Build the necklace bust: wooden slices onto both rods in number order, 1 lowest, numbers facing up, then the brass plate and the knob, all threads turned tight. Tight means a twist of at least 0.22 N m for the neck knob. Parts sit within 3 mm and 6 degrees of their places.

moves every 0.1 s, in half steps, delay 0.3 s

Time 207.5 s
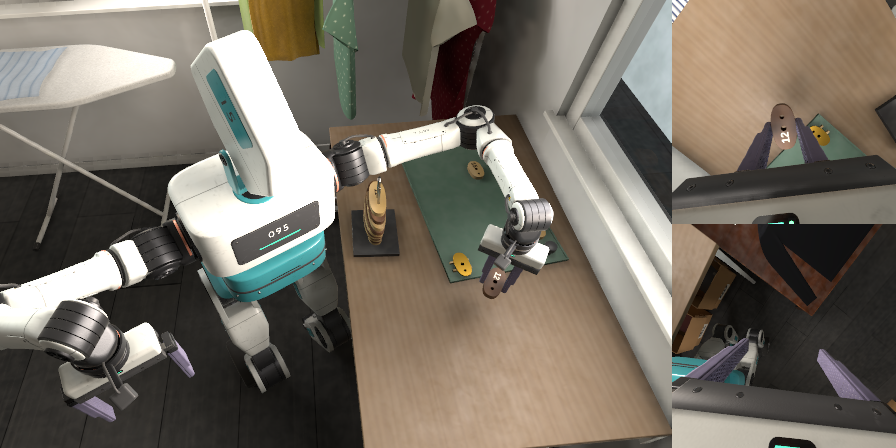C554 R416697305500600500415500448128e352664324 L590738378500600500413500550042e579680452

B500500494
B500500494
B500500494
B500500493
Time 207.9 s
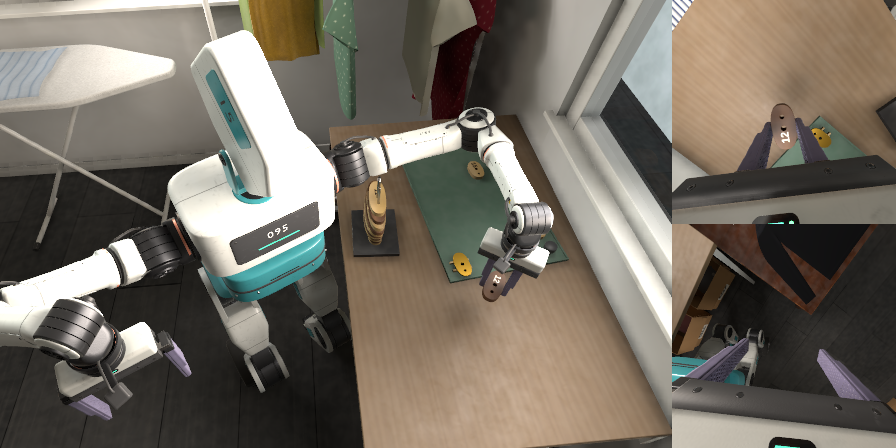C554 R414697305500600500414500449128e350664326 L589738376500600500414500551042e580680449

B500500492
B500500492
B500500492
B500500492
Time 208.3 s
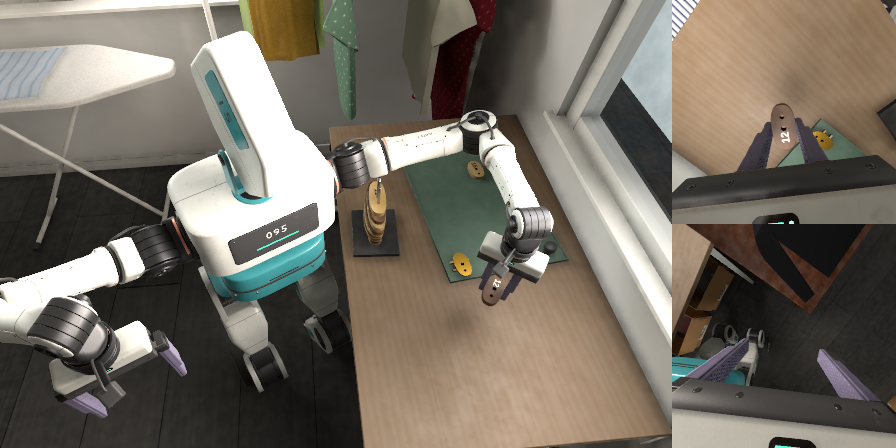C554 R412697306500600500413500451128e348664328 L588738373500600500415500553042e581680447

B500500492
B500500491
B500500491
B500500491
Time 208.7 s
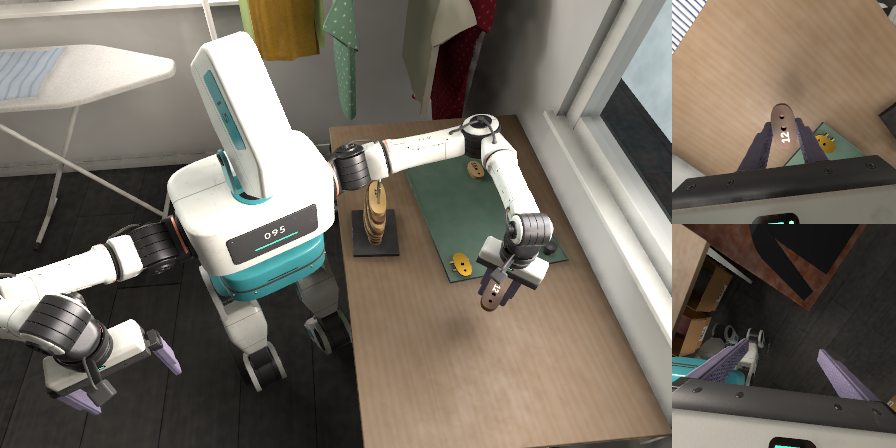C554 R409697307500600500411500453128e346664330 L587738369500600500417500555042e581680443

B500500491
B500500491
B500500491
B500500492
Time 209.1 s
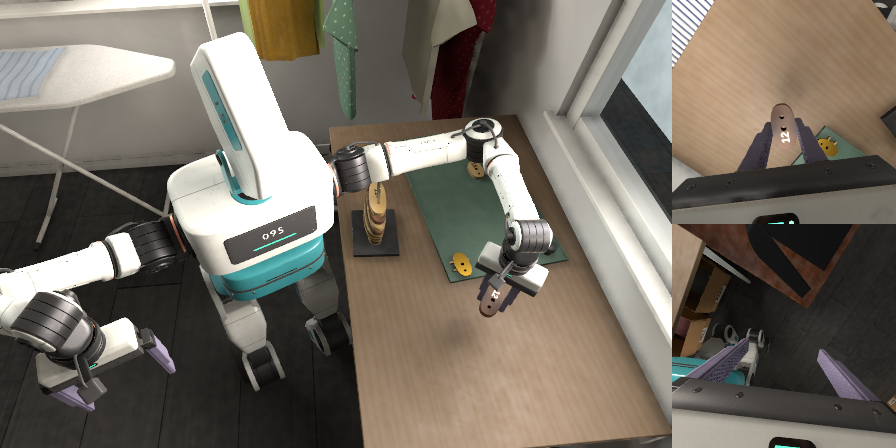C554 R406697308500600500410500456128e344664333 L586738365500600500418500558042e582680439

B500500492
B500500491
B500500491
B500500492
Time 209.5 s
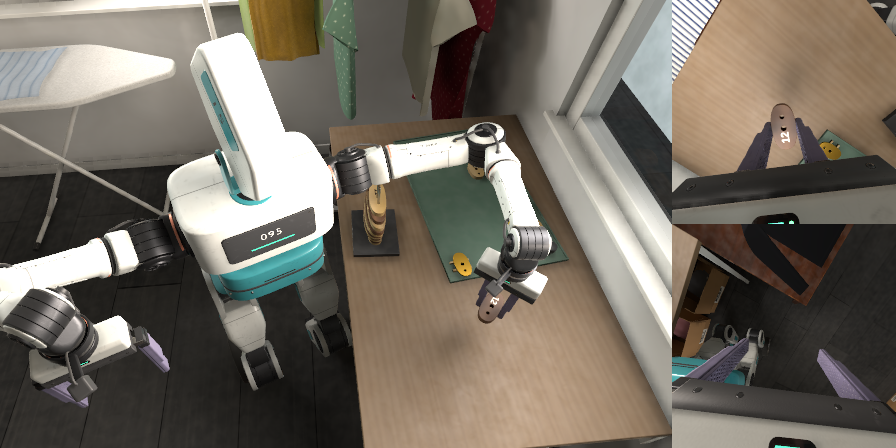C554 R403697309500600500409500458128e342664336 L585738362500600500420500560042e582680436

B500500493
B500500493
B500500493
B500500493
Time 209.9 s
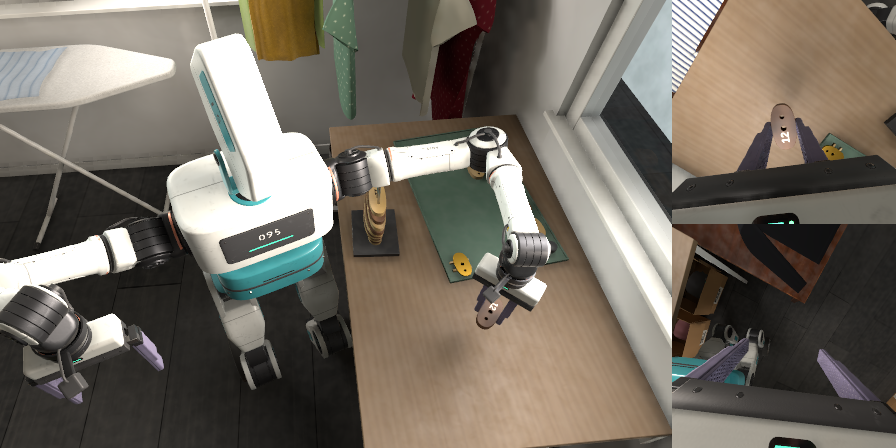C554 R400697310500600500408500460128e339664339 L583738358500600500421500562042e583680433

B500500493
B500500494
B500500495
B500500495
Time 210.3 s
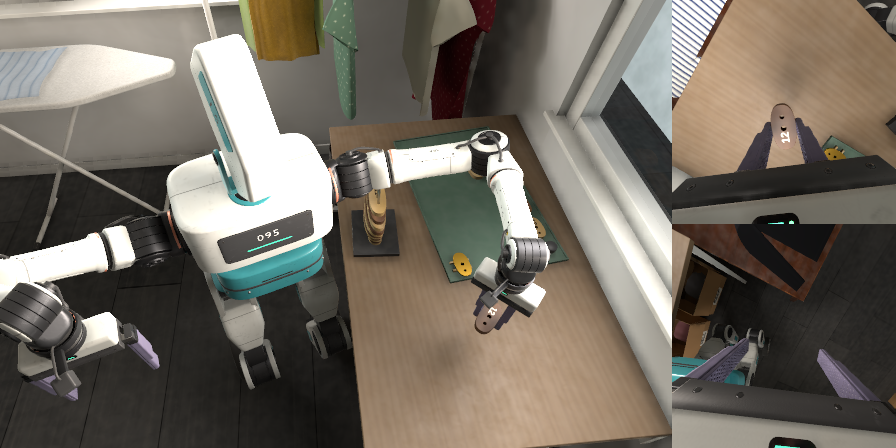C554 R398697311500600500407500462128e338664341 L582738355500600500423500563042e583680430

B500500495
B500500496
B500500497
B500500497
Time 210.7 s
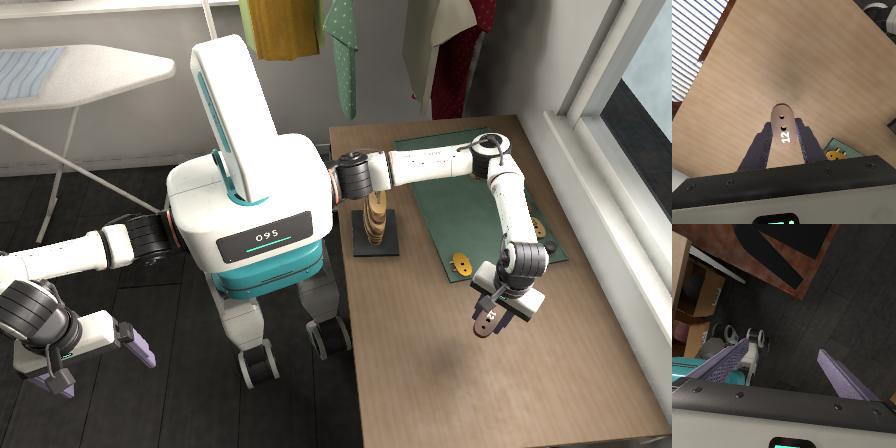C554 R396697312500600500407500464128e337664343 L581738353500600500424500565042e583680427

hold
B500500499
hold
B500500498
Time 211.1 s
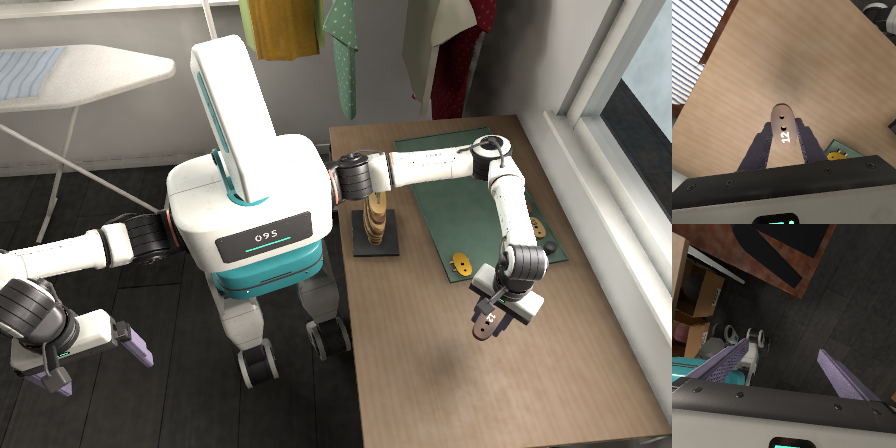C554 R395697313500600500406500465128e336664343 L580738352500600500424500565042e583680426

B500500489
B500500473
B500500456
L497498497 B500500443
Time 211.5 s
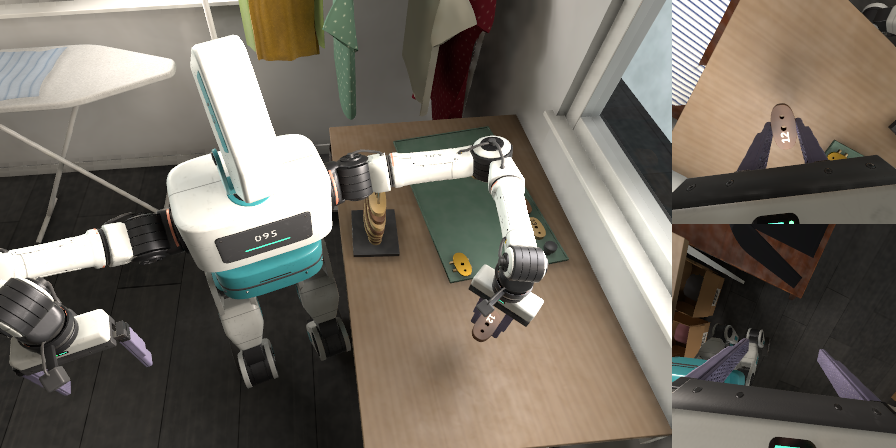C554 R394697313500600500406500466128e335664345 L579738350500600500425500566042e584680425

R497500501 B500500438
L498500499 B500500441
B500500451
B500500467
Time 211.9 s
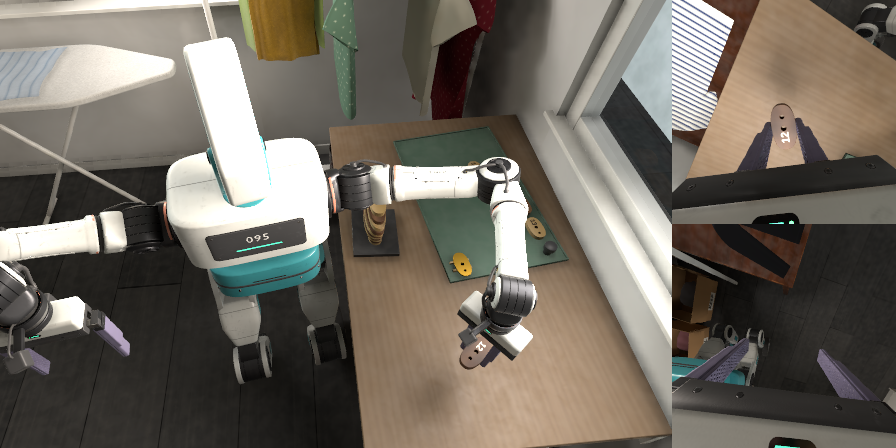C554 R378697323500600500402500481128e325664363 L567738330500600500436500577042e583680402

R503500499 L502500501 B500500485
R503500497 L504500502
B499500501
B497500501
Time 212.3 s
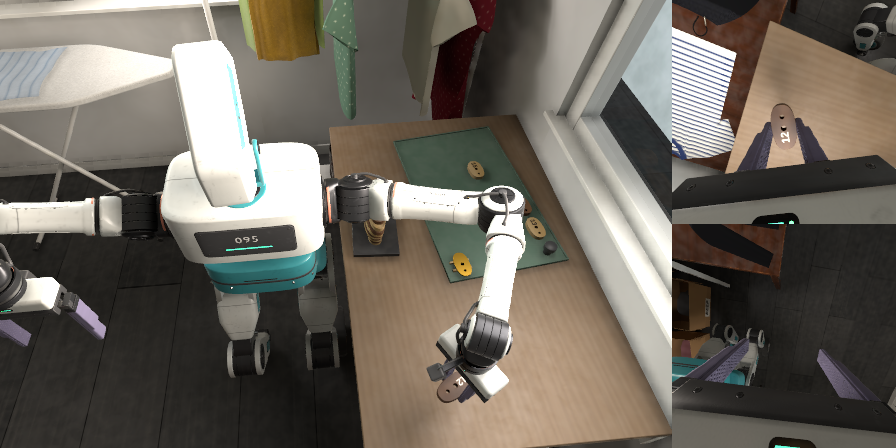C554 R368697331500600500400500492128e320664377 L556738317500600500445500584042e580680388

B496500500
B495500500
B495500500
B494500500
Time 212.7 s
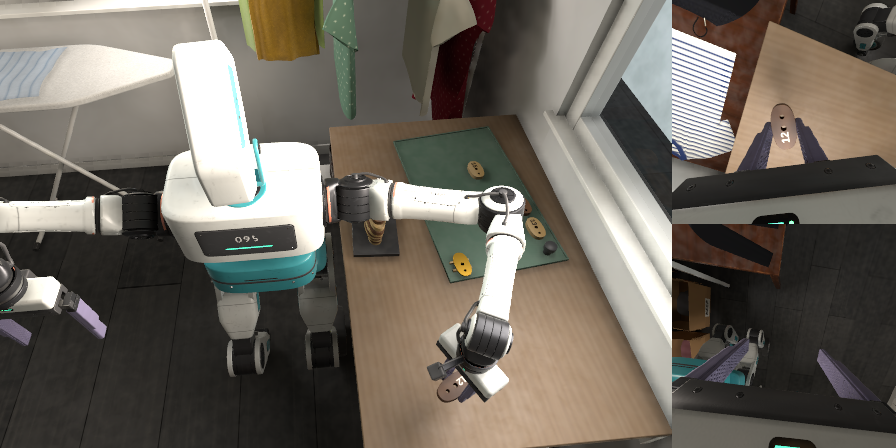C554 R369697331500600500400500492128e320664377 L557738319500600500445500583042e581680390

B493500500
B492500500
B491500500
B490500500
